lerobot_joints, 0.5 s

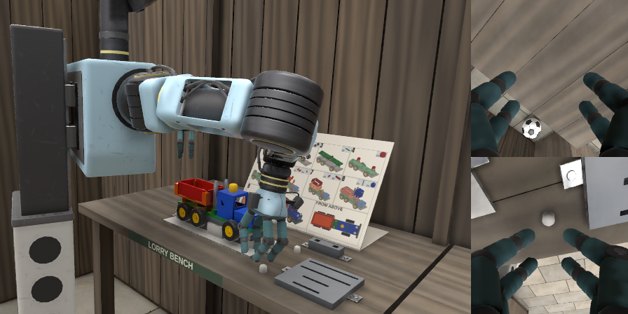R joints 100 78 -121 135 -93 81 -37, 285 -269 52, -21 -1 -98, 6 -100 0, 28, tips 19 -23 131, 19 22 131, -19 22 131, -19 -22 131. L joints 87 87 -83 128 -87 94 -73, 362 330 160, 0 0 -100, -41 -91 0, 70, tips 18 43 131, 19 -43 131, -19 -43 131, -19 43 131. Torso joints 650. Base. Camera -141 -899 389, 49 85 -18, 87 -49 4
{"right_j1.pos": 100.2, "right_j2.pos": 77.7, "right_j3.pos": -120.6, "right_j4.pos": 134.6, "right_j5.pos": -93.4, "right_j6.pos": 81.1, "right_j7.pos": -37.0, "right_grip.pos": 25, "right_thumb_x.pos": 18.6, "right_thumb_y.pos": -22.6, "right_thumb_z.pos": 131.1, "right_index_x.pos": 18.6, "right_index_y.pos": 22.0, "right_index_z.pos": 131.0, "right_middle_x.pos": -18.6, "right_middle_y.pos": 21.7, "right_middle_z.pos": 131.2, "right_ring_x.pos": -18.6, "right_ring_y.pos": -21.8, "right_ring_z.pos": 131.0, "left_j1.pos": 87.2, "left_j2.pos": 86.8, "left_j3.pos": -82.5, "left_j4.pos": 127.7, "left_j5.pos": -87.1, "left_j6.pos": 93.7, "left_j7.pos": -73.2, "left_grip.pos": 62, "left_thumb_x.pos": 18.4, "left_thumb_y.pos": 43.1, "left_thumb_z.pos": 130.8, "left_index_x.pos": 18.6, "left_index_y.pos": -42.9, "left_index_z.pos": 131.1, "left_middle_x.pos": -18.6, "left_middle_y.pos": -42.7, "left_middle_z.pos": 131.2, "left_ring_x.pos": -18.6, "left_ring_y.pos": 43.1, "left_ring_z.pos": 131.1, "t1.pos": 649.6, "forward.pos": 0.0, "left.pos": 0.0, "turn_left.pos": 0.0}

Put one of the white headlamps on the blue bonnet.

{"right_j1.pos": 95.7, "right_j2.pos": 75.2, "right_j3.pos": -122.5, "right_j4.pos": 132.0, "right_j5.pos": -97.5, "right_j6.pos": 76.3, "right_j7.pos": -36.5, "right_grip.pos": 25, "right_thumb_x.pos": 18.5, "right_thumb_y.pos": -22.4, "right_thumb_z.pos": 131.1, "right_index_x.pos": 18.6, "right_index_y.pos": 21.9, "right_index_z.pos": 131.1, "right_middle_x.pos": -18.6, "right_middle_y.pos": 21.6, "right_middle_z.pos": 131.3, "right_ring_x.pos": -18.6, "right_ring_y.pos": -21.6, "right_ring_z.pos": 131.1, "left_j1.pos": 87.2, "left_j2.pos": 86.9, "left_j3.pos": -82.5, "left_j4.pos": 127.8, "left_j5.pos": -87.1, "left_j6.pos": 93.7, "left_j7.pos": -73.2, "left_grip.pos": 63, "left_thumb_x.pos": 18.4, "left_thumb_y.pos": 43.2, "left_thumb_z.pos": 130.8, "left_index_x.pos": 18.6, "left_index_y.pos": -43.7, "left_index_z.pos": 131.0, "left_middle_x.pos": -18.6, "left_middle_y.pos": -43.6, "left_middle_z.pos": 131.1, "left_ring_x.pos": -18.6, "left_ring_y.pos": 44.3, "left_ring_z.pos": 131.1, "t1.pos": 649.6, "forward.pos": -0.1, "left.pos": -0.2, "turn_left.pos": 0.0}
